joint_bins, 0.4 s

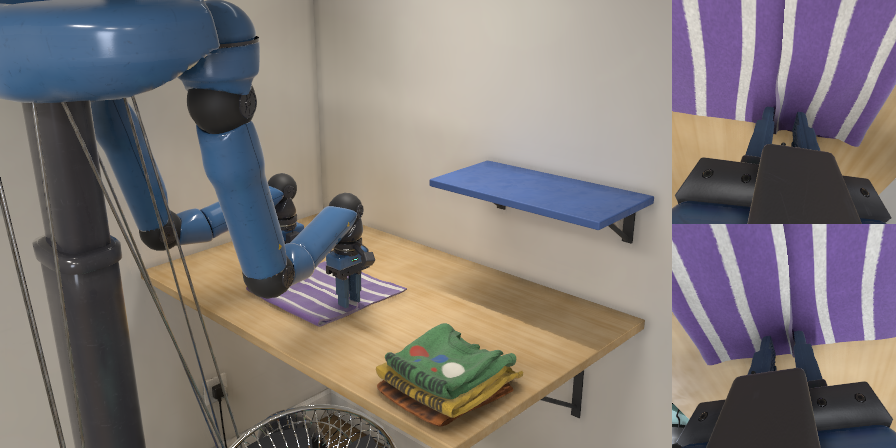R joints -19 10 92 0 -102 -71, 470 -79 29, 0 0 -100, 100 0 0, 26. L joints -9 6 96 0 -103 -82, 470 157 29, -1 0 -100, -100 0 1, 26. Torso joints 672. Base. Camera -617 -1297 815, 62 71 -34, 75 -67 -4

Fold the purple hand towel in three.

130 135 118 128 131 126 70 129 135 118 128 131 127 70 128 128 128 128
